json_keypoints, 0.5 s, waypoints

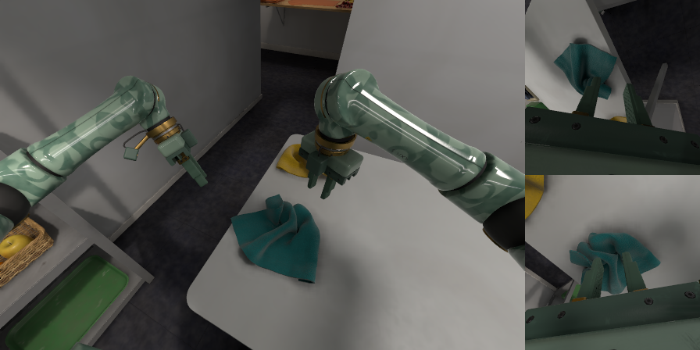R 506 -47 157, -1 -1 -100, -64 -77 1, 29. L 495 238 138, -15 -51 -85, 78 47 -42, 35. Base. Head 12 47. Camera 189 17 519, 67 14 -73, 21 -98 0
{"right": {"points": [507.4, -45.9, 277.3, 521.4, -27.8, 157.0, 489.9, -65.4, 157.6]}, "left": {"points": [513.0, 298.9, 240.3, 516.0, 251.0, 127.0, 473.5, 225.4, 149.8]}, "base": [0.0, 0.0, 0.000], "head": [0.210, 0.821]}

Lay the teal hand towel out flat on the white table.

{"right": {"points": [528.6, 16.4, 253.2, 532.7, 39.7, 133.1, 522.6, -8.3, 133.4]}, "left": {"points": [516.3, 303.7, 191.9, 495.2, 241.6, 87.7, 480.0, 206.1, 126.3]}, "base": [0.1, 0.2, 0.000]}
